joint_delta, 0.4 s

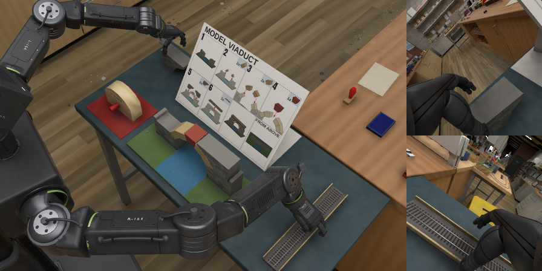R joints 98 39 -124 57 -109 66 -71, 666 -439 51, 17 4 -99, 22 -98 0, 80, tips 12 -7 104, 20 86 105, 5 86 105, -9 34 55, -18 32 50. L joints 105 44 -122 72 81 -45 47, 675 331 92, -1 -1 -100, -98 -19 1, 72, tips 12 3 104, 20 -81 105, 6 -82 105, -9 -34 55, -18 -33 50. Torso joints 636. Base. Camera 160 -697 1177, 30 49 -82, 84 -54 -1

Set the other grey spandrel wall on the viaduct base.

R500500500499500500499499t500500500i500500500m500500499l500500499 L493498498499487506512497t500498500i500502500m500502500r500500500l500500500 B500500500
